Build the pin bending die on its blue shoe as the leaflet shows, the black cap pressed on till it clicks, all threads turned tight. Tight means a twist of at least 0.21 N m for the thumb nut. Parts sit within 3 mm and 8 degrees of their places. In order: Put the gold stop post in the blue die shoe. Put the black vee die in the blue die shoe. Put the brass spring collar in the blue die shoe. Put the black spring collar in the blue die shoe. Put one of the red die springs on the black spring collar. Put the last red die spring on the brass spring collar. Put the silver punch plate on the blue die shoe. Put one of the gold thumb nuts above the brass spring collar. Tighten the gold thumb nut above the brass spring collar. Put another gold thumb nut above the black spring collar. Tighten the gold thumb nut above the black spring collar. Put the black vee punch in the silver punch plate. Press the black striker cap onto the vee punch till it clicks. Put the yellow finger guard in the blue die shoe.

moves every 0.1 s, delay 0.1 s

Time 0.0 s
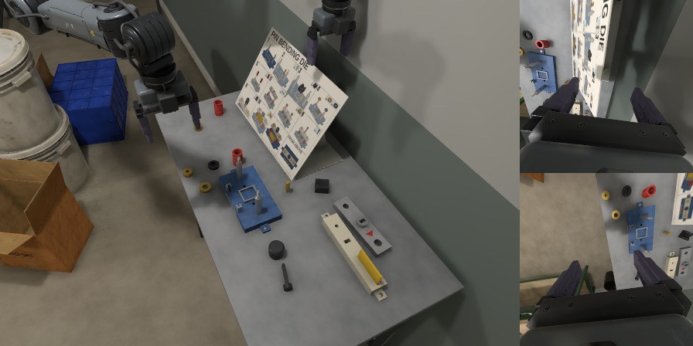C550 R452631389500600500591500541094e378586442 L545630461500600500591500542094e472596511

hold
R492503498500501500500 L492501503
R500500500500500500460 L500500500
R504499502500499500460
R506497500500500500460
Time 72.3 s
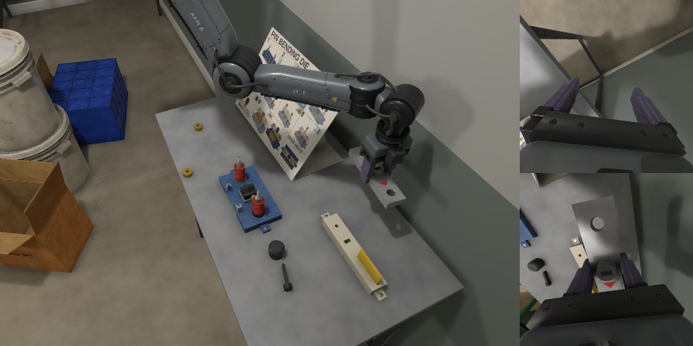C550 R569667387500600500595500532048e486614420 L448671554500600500526500597094e361598553

B462497514
B454497517
B448496519
B443496521
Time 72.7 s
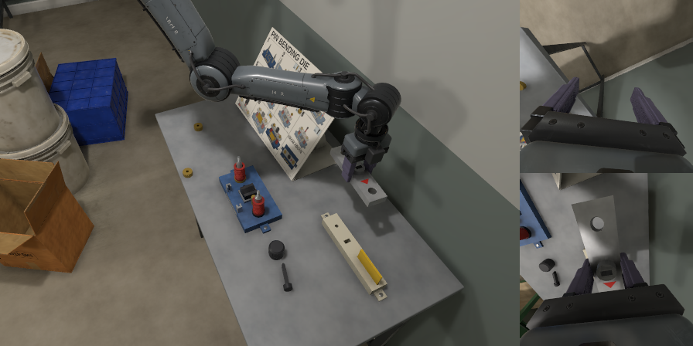C550 R557667388500600500593500537048e474614418 L428671550500600500521500598094e343598546

B439495523
B435495525
B433495526
B432495526
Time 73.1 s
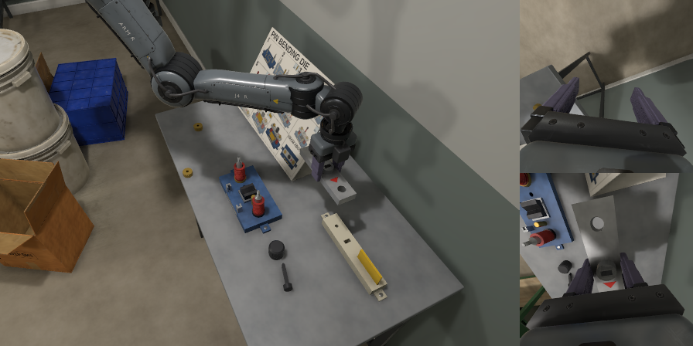C550 R537667389500600500590500543048e453614413 L398671541500600500514500599094e314598531

B432495525
B433495525
B435495524
B439495523
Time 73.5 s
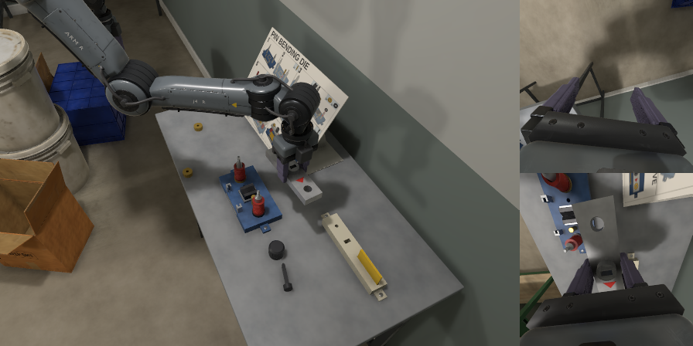C550 R516667389500600500586500550048e431614406 L365671529500600500506500600094e282598513

B444495521
B449496520
B455497517
B463498514
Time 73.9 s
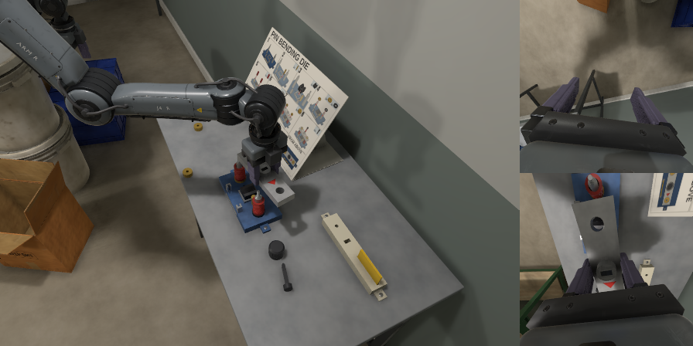C550 R500667387500600500583500556048e413614398 L340671517500600500500500600094e257598495

B471498511
B479498508
B488499505
hold
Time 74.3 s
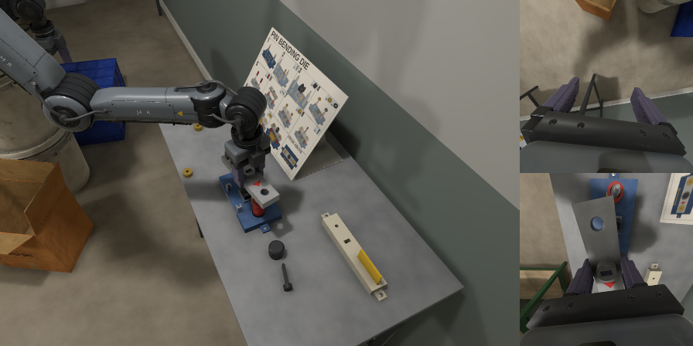C550 R491667386500600500581500558048e403614393 L328671511500600500497500600094e244598485

hold
hold
hold
hold
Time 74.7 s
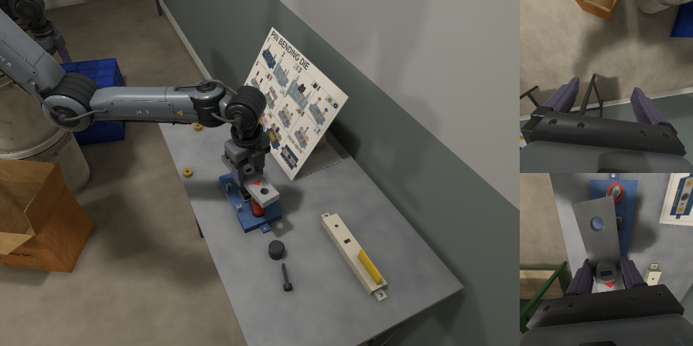C550 R492667386500600500581500558048e402614393 L328671511500600500497500600094e243598484

hold
R500499507500503500500
R499501515500507500500
R498507522500509500500
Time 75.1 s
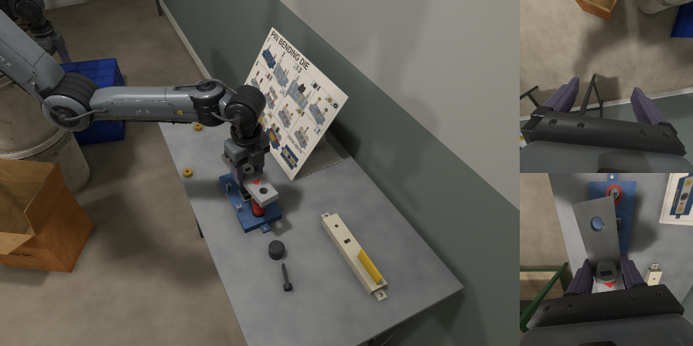C550 R491667388500600500583500556048e402614394 L328671511500600500497500600094e243598484

R498512524500510499500
R499512520500509499500
R500509513500507500500
R501504506
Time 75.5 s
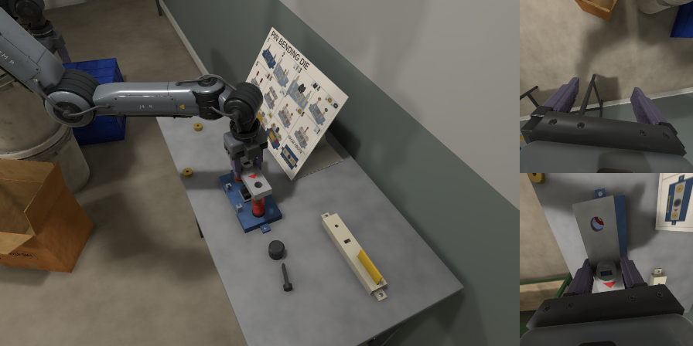C550 R491673397500600500590500543048e401614398 L327671511500600500497500600094e243598484

hold
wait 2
R500499500
hold
R501499500
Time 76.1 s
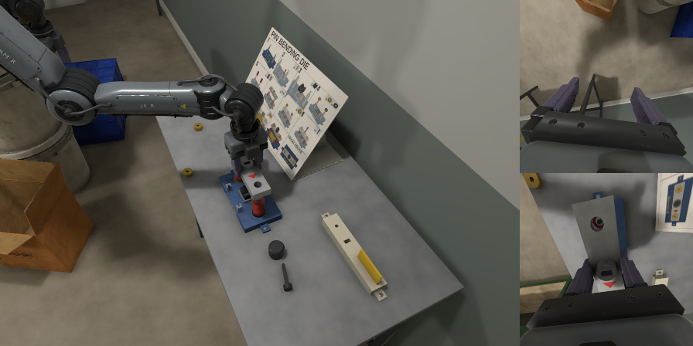C550 R491674398500600500591500542048e402614399 L328671511500600500497500600094e243598484

hold
hold
hold
R501507500
R501516500
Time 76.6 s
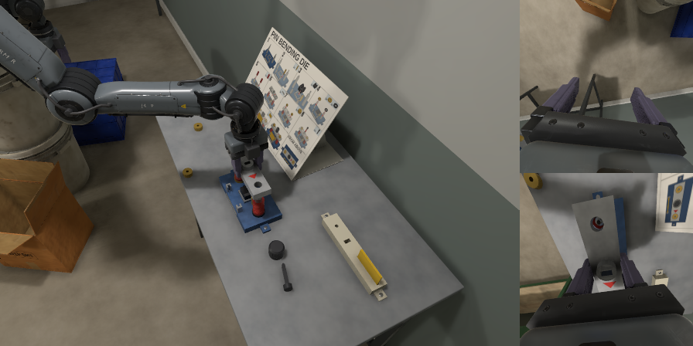C550 R491674398500600500591500542048e402614399 L328671511500600500497500600094e243598484

R500519500
R500516500
R501513500
R501510501
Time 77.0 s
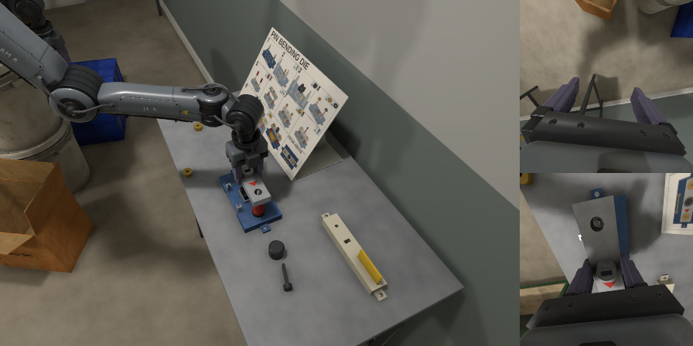C550 R491682398500600500591500542048e403613401 L327671511500600500497500600094e243598484

R500505500
hold
hold
hold
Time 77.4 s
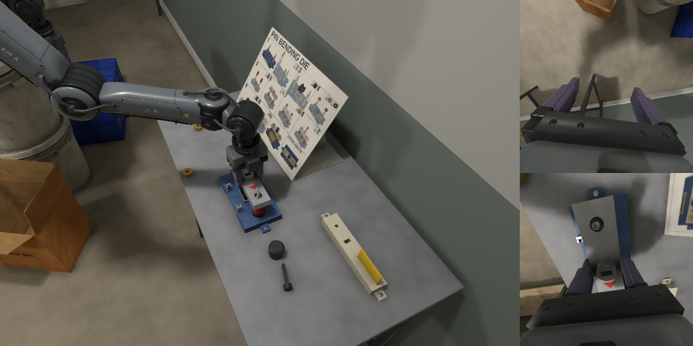C550 R491685398500600500591500542048e403613401 L328671511500600500497500600094e243598484

hold
R501498499
R502498499
hold
hold
R501499499500500500511
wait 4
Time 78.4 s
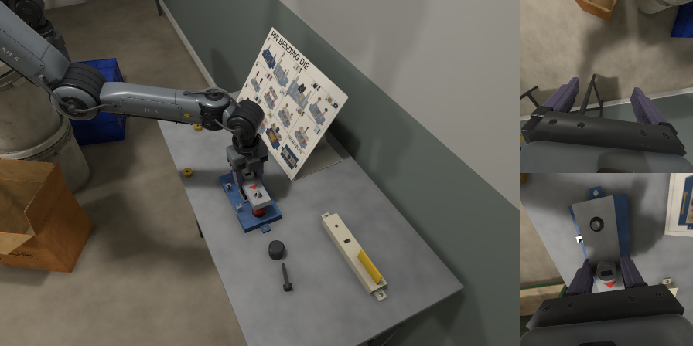C550 R491685398500600500591500542050e403613401 L327671511500600500497500600094e243598484

hold
R499501501
hold
hold
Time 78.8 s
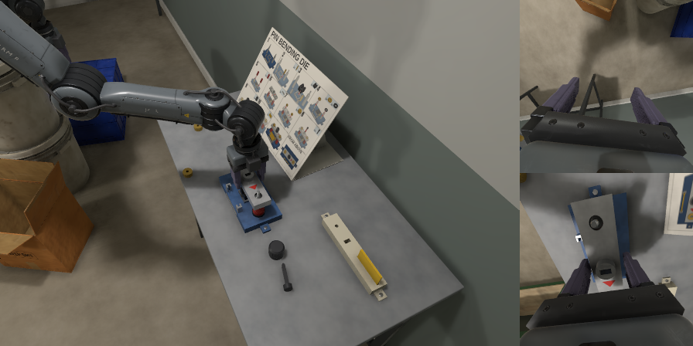C550 R491685398500600500591500542059e403613401 L328671511500600500497500600094e243598484

hold
hold
hold
R499501500
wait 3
R500486500
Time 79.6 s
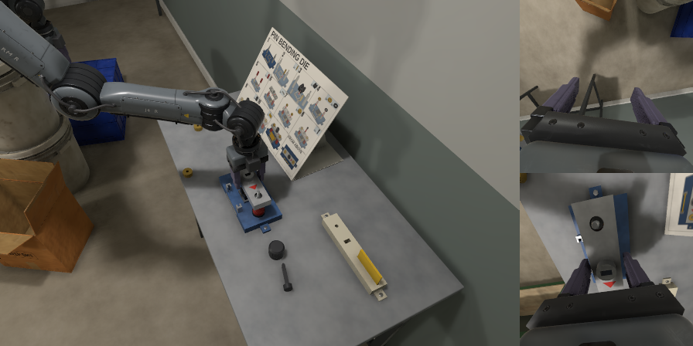C550 R491685398500600500591500542059e403613401 L328671511500600500497500600094e243598484

R498473501
R492470504500497500500
R482474509501493500500
R468482516500491500500
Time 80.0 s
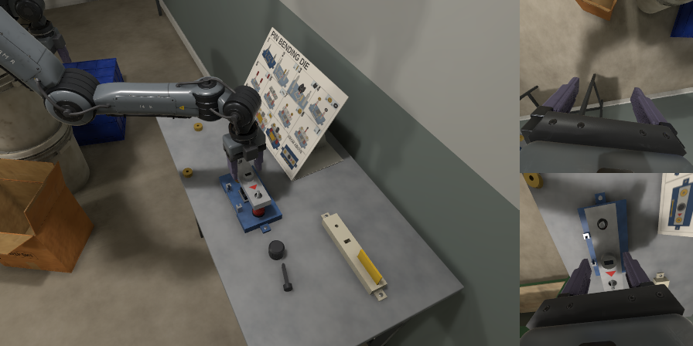C550 R488674399500600500589500545059e400615399 L328671511500600500497500600094e243598484

R458489521500490500495
R453497523500489501500
R453503523500489501500
R453510523500489501500
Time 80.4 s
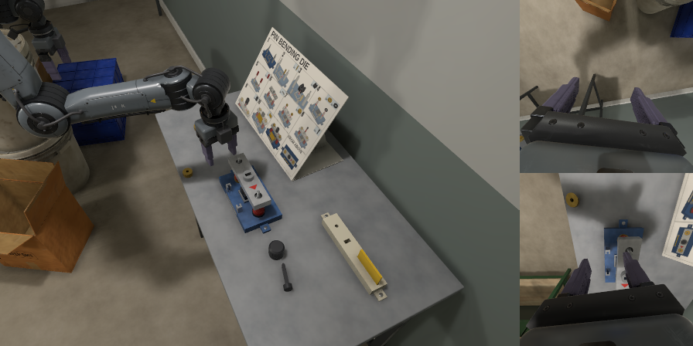C550 R470670409500600500581500558055e384621396 L328671511500600500497500600094e243598484

R455516522500489500500
R458524521500489500500
R463531519500489500500
R471539515501490500500
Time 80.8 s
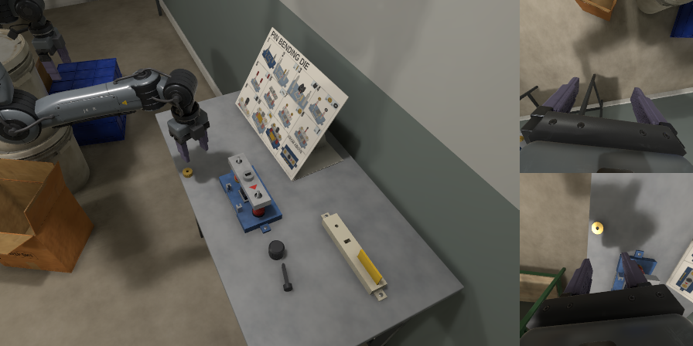C550 R451679418501600500570500571054e367623394 L328671511500600500497500600094e243598484

R478543511501490501500
R487539507500491500500
R494530503500494500500
R498516500500497500500
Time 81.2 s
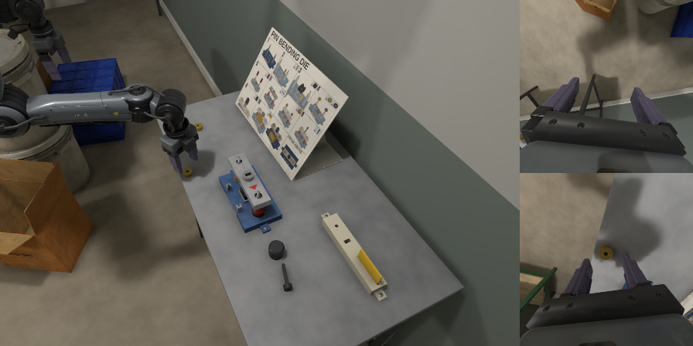C550 R443696422500600500560500580054e358623398 L328671511500600500497500600094e243598484

hold
R500500500
R500500500
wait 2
R500508500
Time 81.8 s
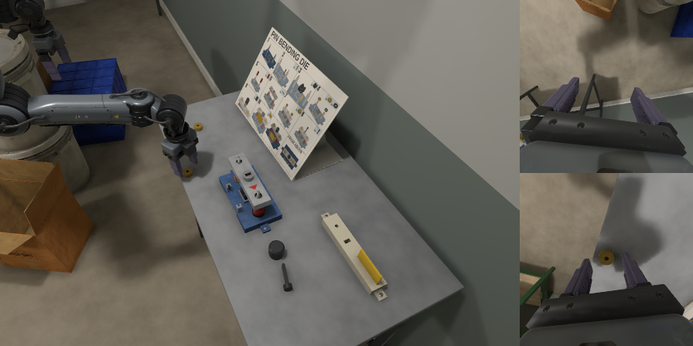C550 R443699422500600500558500581054e358623400 L328671511500600500497500600094e243598484

R500515500500500500483
R500514500
R501510501
hold
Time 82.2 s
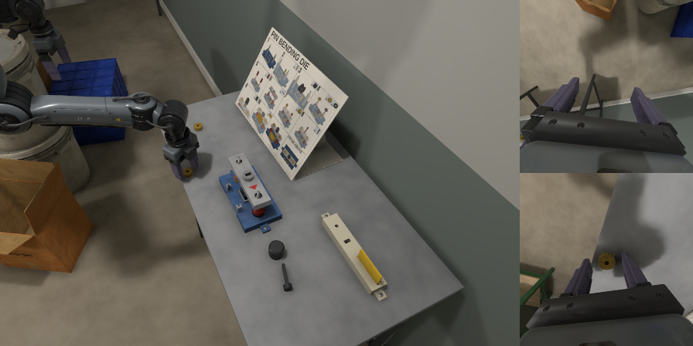C550 R443703422500600500558500581052e359623401 L328671511500600500497500600094e243598484

R500501500
hold
R499500500500500500483
R500500500
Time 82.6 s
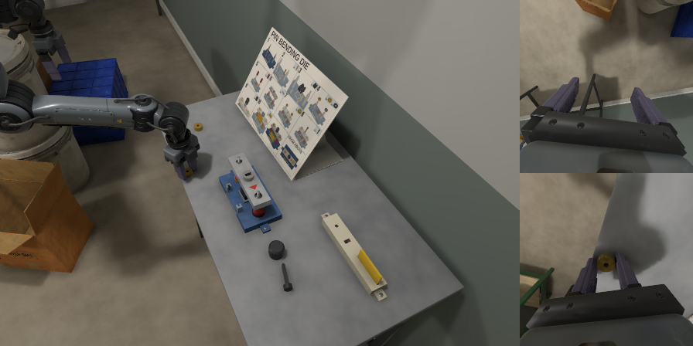C550 R443705422500600500558500581037e359623402 L328671511500600500497500600094e243598484

hold
hold
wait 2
R500494500
R500487500
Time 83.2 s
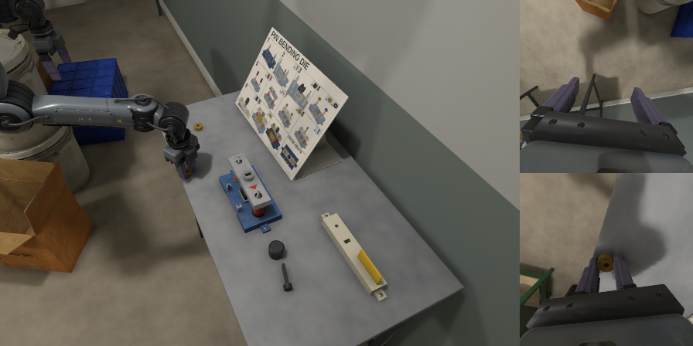C550 R443705422500600500558500581028e359623402 L328671511500600500497500600094e243598484

R502478499500501500500
R505470499500503500500
R513462497500505500500
R521458495500507500500
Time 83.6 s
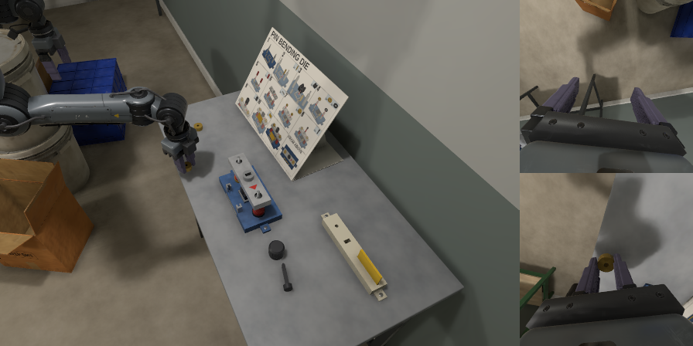C550 R444695422501600500560500580028e359623399 L328671511500600500497500600094e243598484

R531460493500507500500
R538467492500506501500
R543474491500506501500
R546479490500507500500
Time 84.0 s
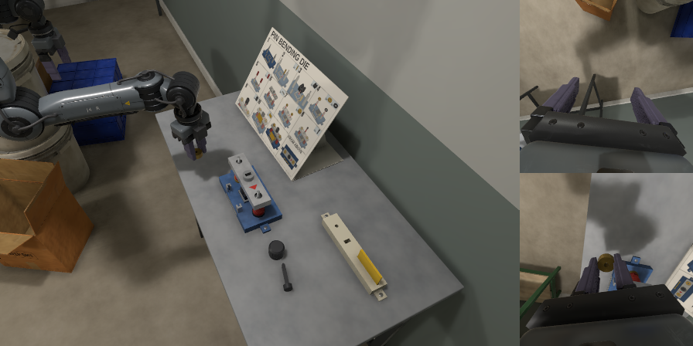C550 R456679419500600500568500574028e370623396 L328671511500600500497500600094e243598484

R547486489500507499500
R546492489500506499500
R538498491500505500500
R527503494500504500500
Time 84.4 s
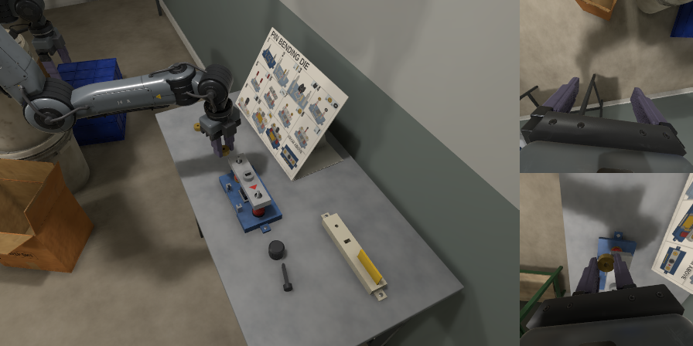C550 R476672414500600500575500566028e388619399 L328671511500600500497500600094e243598484

R514504497
hold
hold
hold
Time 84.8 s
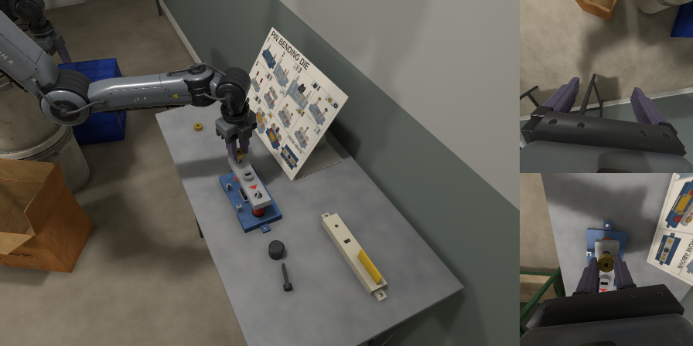C550 R484673413500600500577500564028e395617402 L328671511500600500497500600094e243598484

hold
R500501500
R501503500
R501503501
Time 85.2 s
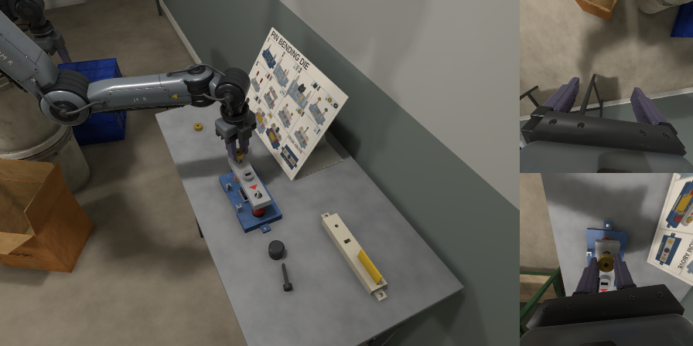C550 R484674413500600500577500564028e395617402 L328671511500600500497500600094e243598484

R500503501
R500504500
R500505499
R500507500
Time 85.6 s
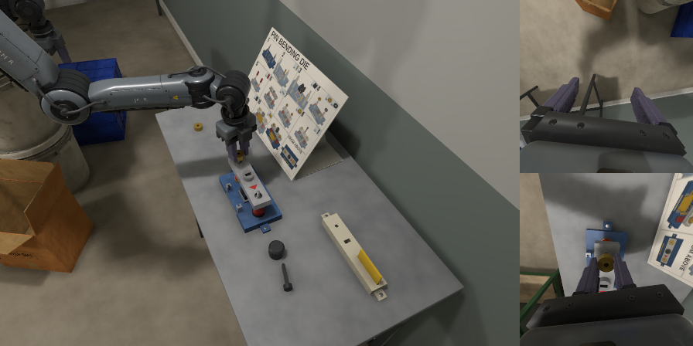C550 R484676413500600500577500564028e395617402 L328671511500600500497500600094e243598484

R500510500
R500507500500500499500
hold
hold
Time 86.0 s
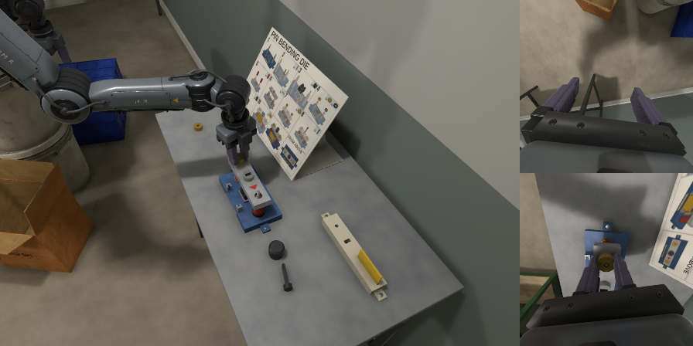C550 R484678413501600500577499564028e395617403 L328671511500600500497500600094e243598484

R500501500500521500500
R500501500500542500500
R500501500500549500500
R500501500500550500500
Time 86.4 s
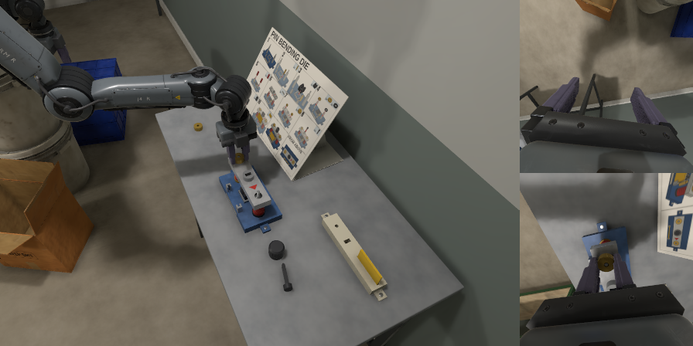C550 R484678413500600500596500529028e396616404 L328671511500600500497500600094e243598484

R500501500500550499500
R500501501500550499500
R500501501500550500500e508494511
R500501501500550500500
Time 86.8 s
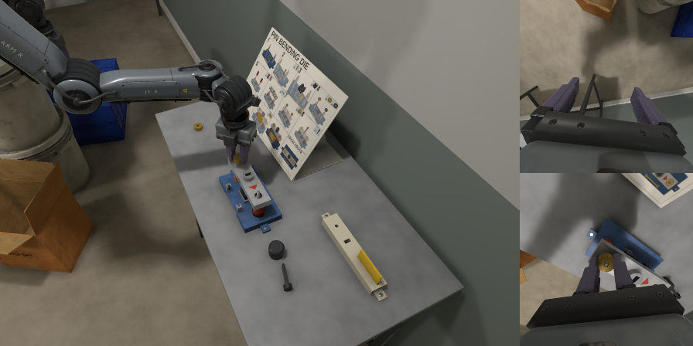C550 R484679413500600500589500455027e400614408 L328671511500600500497500600094e243598484

R500501501500550499500
R500501501500550499500
R500501501500551500500e511490518
R501501501500551500500
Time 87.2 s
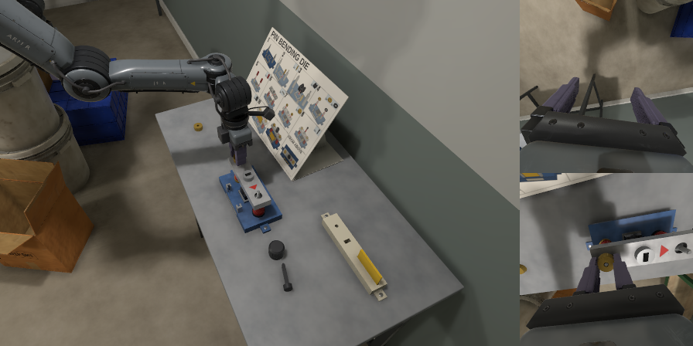C550 R484679413500600499534499406027e404610414 L328671511500600500497500600094e243598484

R501501501500550499500
R501501501500549499500e507490516
R501501500500550500500
R501501500500550500500
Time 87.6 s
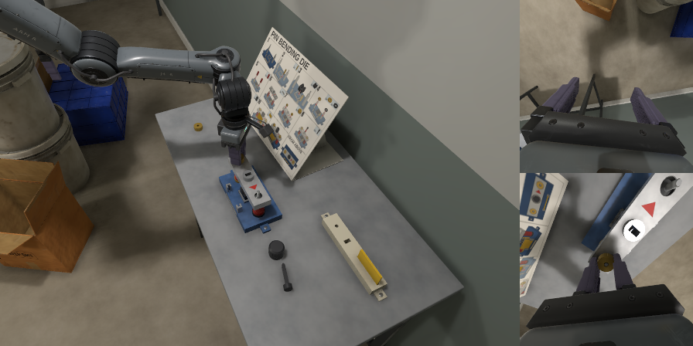C550 R484679413500600500461499408027e409606421 L328671511500600500497500600094e243598484

R501501500500550500500
R501501500500547500511
R501501500500529500500
R501501500500510500500
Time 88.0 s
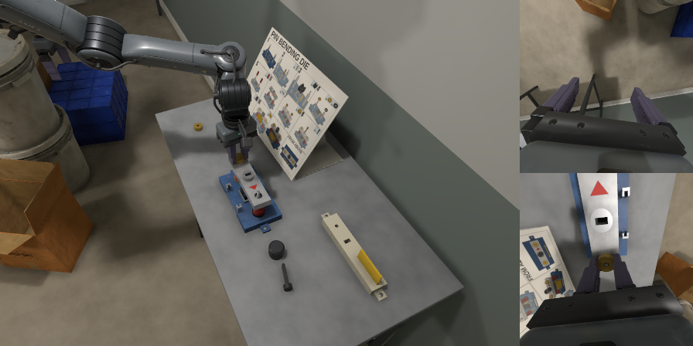C550 R484679413499600500411499455027e412600427 L328671511500600500497500600094e243598484

Re501497504
hold
hold
hold
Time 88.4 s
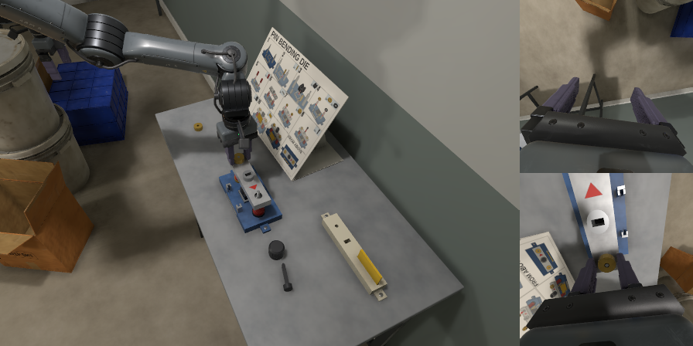C550 R484679413499600500409499458038e413599428 L328671511500600500497500600094e243598484

hold
R500500500500478499500
R500500499500455499500
R499500499500447500500
R501499499500447500500
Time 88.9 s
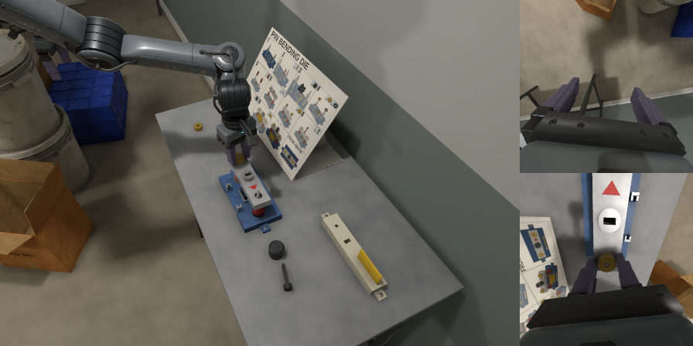C550 R484679413500600500428500431038e411601427 L328671511500600500497500600094e243598484

R501500499500448500500e493512484
R500501500500447500500
R499501500500447500500e487517475
R500500500501448500500
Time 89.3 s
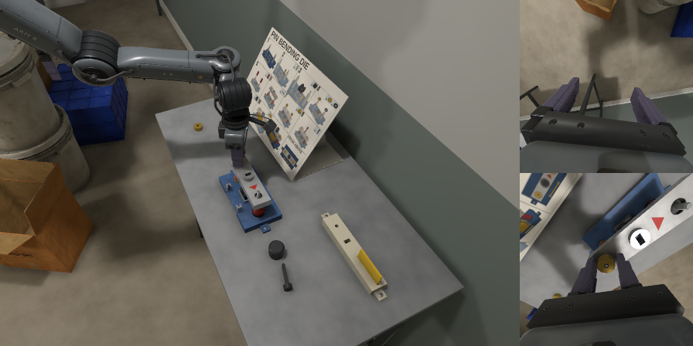C550 R484679413500600499501499400038e408606421 L328671511500600500497500600094e243598484

R499500499501448500500
R500499501501447500500
R500500501500447500500
R500501500500448500500
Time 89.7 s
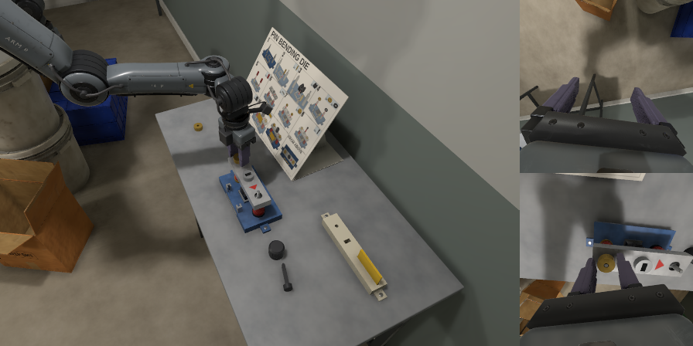C550 R484679413500600500573500432038e403612411 L328671511500600500497500600094e243598484

R500500499500448500500
R500500499501448500500
R500500500501448500500
R500500500501447500500
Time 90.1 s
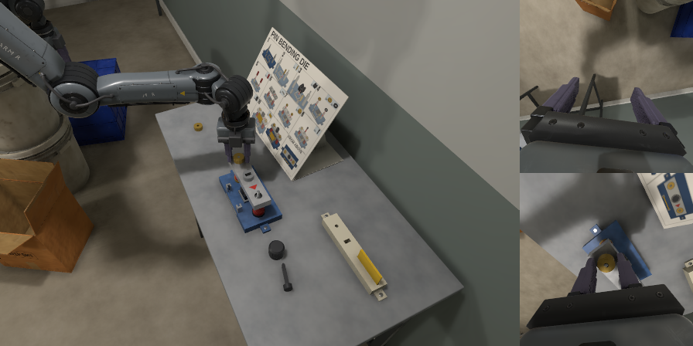C550 R484679413500600499600500505038e398615405 L328671511500600500497500600094e243598484

R500500500500447500500
R500500500500448500500
R501500500501448500500
R501500500501448500500
